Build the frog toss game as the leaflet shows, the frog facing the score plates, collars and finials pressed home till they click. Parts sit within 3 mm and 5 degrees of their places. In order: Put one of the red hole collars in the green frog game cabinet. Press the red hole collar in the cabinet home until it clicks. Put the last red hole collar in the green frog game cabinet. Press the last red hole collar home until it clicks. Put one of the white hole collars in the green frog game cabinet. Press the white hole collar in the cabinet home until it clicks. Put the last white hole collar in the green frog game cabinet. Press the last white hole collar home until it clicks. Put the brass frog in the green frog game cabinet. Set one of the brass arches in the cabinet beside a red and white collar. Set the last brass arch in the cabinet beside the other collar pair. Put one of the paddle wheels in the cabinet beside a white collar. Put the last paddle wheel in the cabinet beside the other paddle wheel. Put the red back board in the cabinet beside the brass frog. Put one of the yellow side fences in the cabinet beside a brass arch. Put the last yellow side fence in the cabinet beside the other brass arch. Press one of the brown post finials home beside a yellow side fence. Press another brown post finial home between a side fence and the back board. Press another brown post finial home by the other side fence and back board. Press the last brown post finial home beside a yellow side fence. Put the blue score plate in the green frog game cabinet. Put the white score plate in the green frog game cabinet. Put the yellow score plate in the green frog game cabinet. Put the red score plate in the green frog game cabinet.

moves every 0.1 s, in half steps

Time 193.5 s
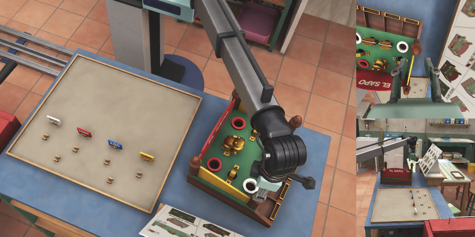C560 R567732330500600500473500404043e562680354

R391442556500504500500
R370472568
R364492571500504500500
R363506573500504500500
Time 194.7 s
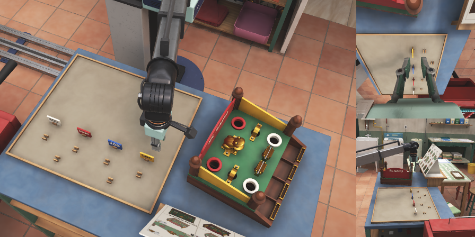C560 R497734365500600500466500406027e499682390

R370554568500504500500
R375562567502504500500
R377570563502504502500
R389582557
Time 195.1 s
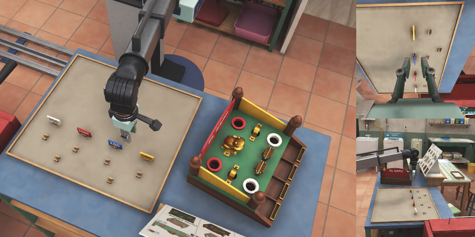C560 R472746378500600500464500407027e479692401

R404592550500504500500
R432588535
R456576524
R477558514
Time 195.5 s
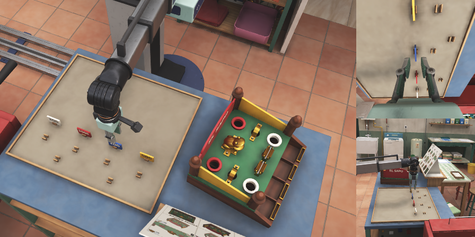C560 R460761384501600500462500407027e467705407

R488544508500500502500
R493532503
R498520500
R498510500
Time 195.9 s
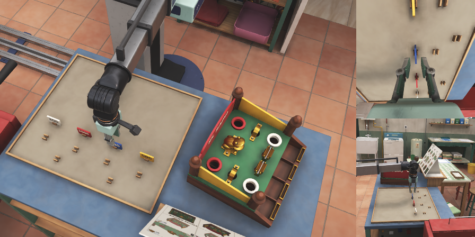C560 R459766385500600500462500407027e466711408

hold
R500502500
hold
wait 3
R500520500
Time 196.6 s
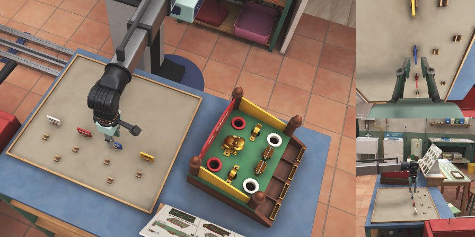C560 R459767385500600500462500407027e466712408

R502538500
R502548500
R502542500
R500534500
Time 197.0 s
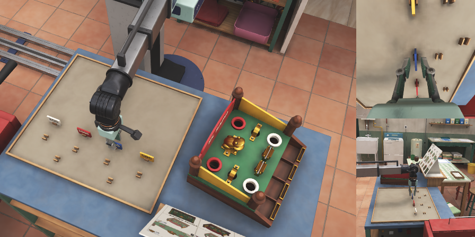C560 R459774385500600500462500407027e467718408

R500526500
hold
hold
hold
R500500500500498500474
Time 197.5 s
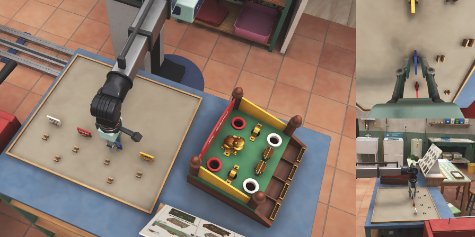C560 R459777385500600500463500407027e467720409

hold
hold
hold
hold
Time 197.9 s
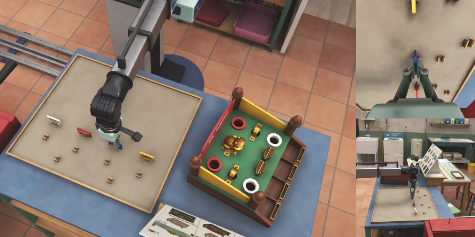C560 R459777385500600500463500407004e467720409

hold
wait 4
R500478500
R500452500500502500500
R505414497
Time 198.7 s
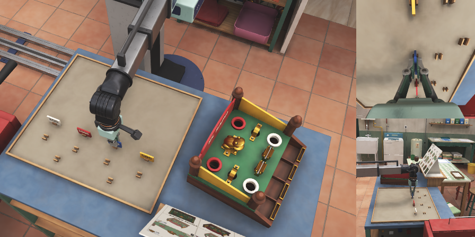C560 R459774385500600500463500407004e467717409

R511386494500506500500
R527366487500510500500
R543360480500516500500
R565368470500524500500
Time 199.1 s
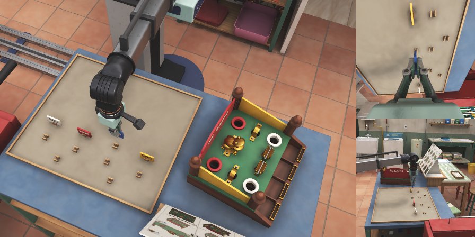C560 R463752383500600499458499409004e470698407

R585382460502532500500
R605404452502540500500
R621424445500546498500
R632444441500550498500
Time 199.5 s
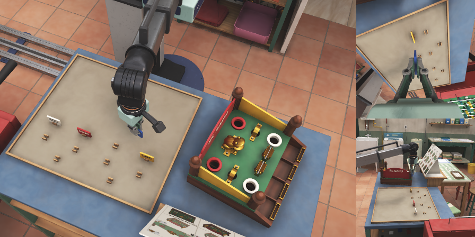C560 R483732374500600500436500423004e485682399

R637458438500552498500
R639468436500554500500
R642472434500554500500
R642474434498554500500
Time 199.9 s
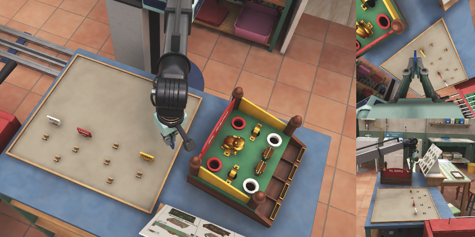C560 R505726364499600500417500445004e506676388

R642474434498554498500
R639474436498554498500
R639474436500554498500
R641474436500554500500
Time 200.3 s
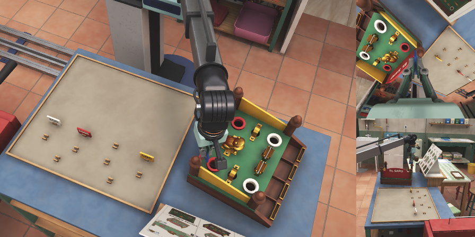C560 R533721351500600500402500479004e528672377

R641474436500554500500
R641474436500554500500
R639478436498554500500
R639492436498554500500
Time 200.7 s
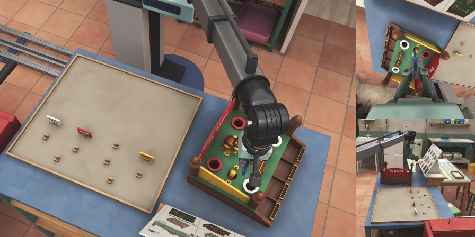C560 R558717340499600500401499512004e551667365

R637514438498552498500
R628548442500548498500
R613580447500544498500
R590612459500536500500
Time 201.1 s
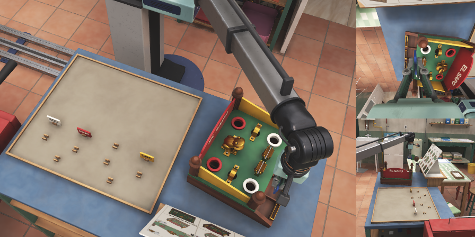C560 R578724331500600500407500538004e572673355

R567630469498526500500
R545640480498518500500
R529638487500512500500
R518618493
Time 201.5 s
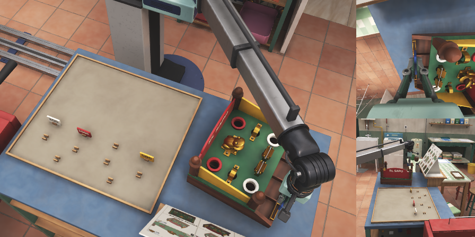C560 R588750327499600500414499550004e581694351

R509594496
R502566498
R500548500
R500530500
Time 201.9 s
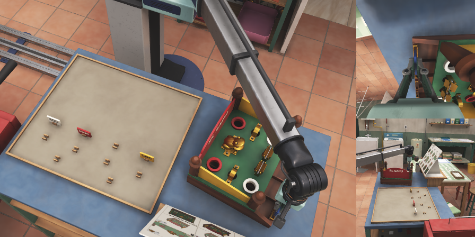C560 R589762326500600500414499551004e582707350

R500520500
R500512500
hold
hold
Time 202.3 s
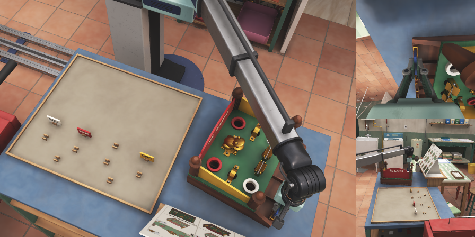C560 R589764326500600500414499551004e582709350

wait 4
R500502500
R500506500
R500510500
R500512500
R500514500
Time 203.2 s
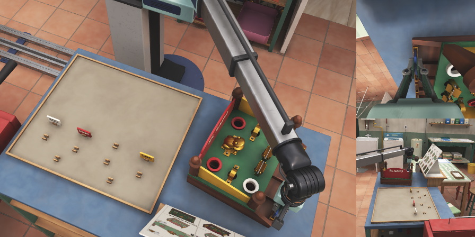C560 R589766326500600500414499551004e582710350

R500514500
R500512500
R500512500
R500512500
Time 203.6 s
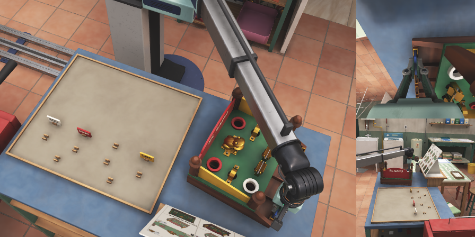C560 R589768326500600500414499551004e582713350

R500512500
R500512500
R500512500
R500512500
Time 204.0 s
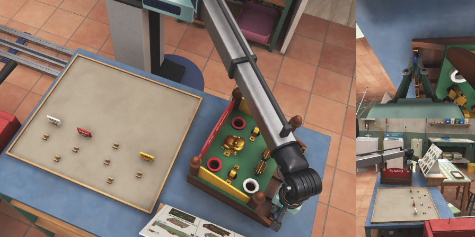C560 R589770326500600500414499551004e582714350

hold
hold
R500500500
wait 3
R500500500500500500511
hold
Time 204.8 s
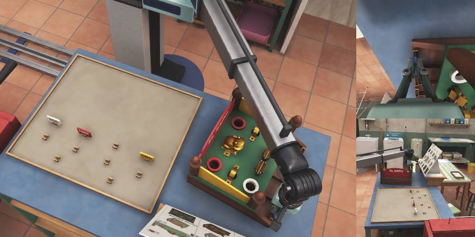C560 R589770327500600500414499551004e582715350

hold
hold
R500492500
R500474500
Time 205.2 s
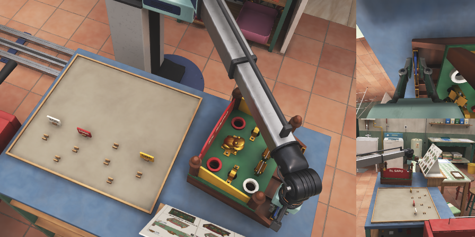C560 R589770327499600500414499551017e582714350

R498442500
R496402501
R491368504500498500500
R482350509500496500500
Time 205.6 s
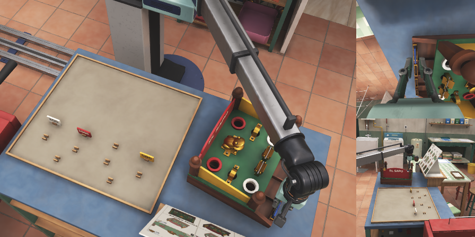C560 R588755327500600500414500550017e581701350

R469346514500492500509
R451348521500488500500
R431360531500482500500
R408382543500474500500
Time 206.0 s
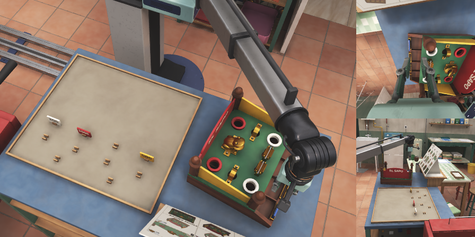C560 R580728330500600500410500544026e574677354

R386412553500468500500
R368446559500464500500
R359478564500462500500
R355508565502462500500
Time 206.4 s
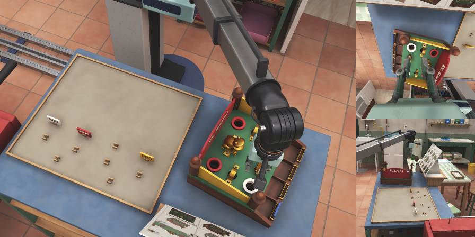C560 R558717340500600499403500525026e554666364

R355526565502462500500
R355540565502462500500
R356546565500462500500
R357548563500462500500
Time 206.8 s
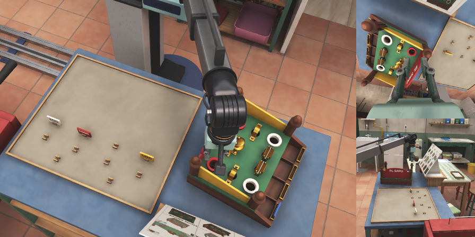C560 R532723351500600500400500501026e530672375

R357550563500462502500
R357550563500462502500
R358550566500462502500
R358548566500462500500
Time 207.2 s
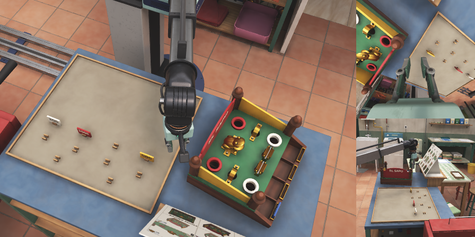C560 R507731362500600500402500478026e508680387

R359548564500462500500
R357548563500462500500
R357548563502462502500
R356548565502462502500
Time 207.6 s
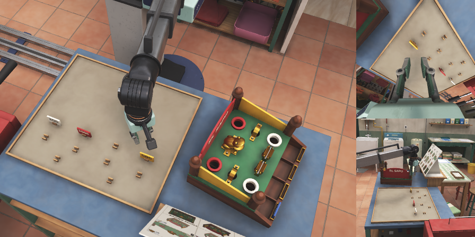C560 R481740373501600500410501456026e485688397

R359548564500462502500
R359550564500462500500
R359550564500462500500
R357548563500460502500
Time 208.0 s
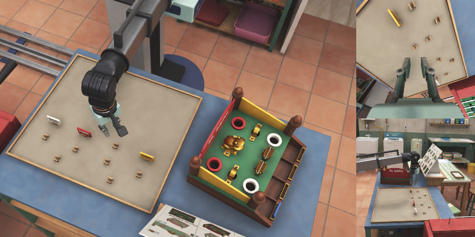C560 R459748383501600500421501438026e463696408

R356548565500460502500
R356548565500462502500
R359548564500462502500
R361550562502462502500
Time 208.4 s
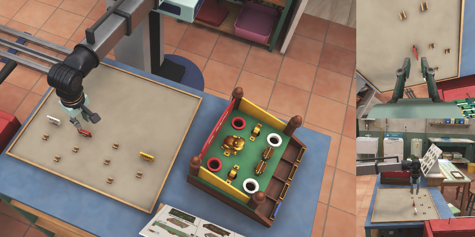C560 R433756394500600499438500421026e441704418

R370544560502464500500
R388538549500470500500
R415530540500478500500
R440520527500484502500
